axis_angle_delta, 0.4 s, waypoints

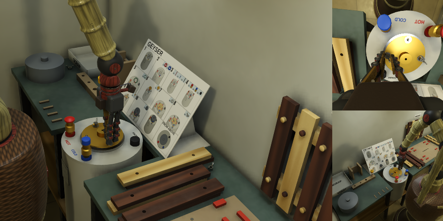R 426 5 74, -1 -1 -100, -23 97 -1, 18. Base. Camera 5 -1181 986, 40 75 -54, 90 -43 7

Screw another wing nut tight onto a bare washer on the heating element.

position: 0.0 0.0 1.2; rotation: 0.00 0.00 1.00 31.5; gripper: 3.4
base: 0.0 0.0 0.0
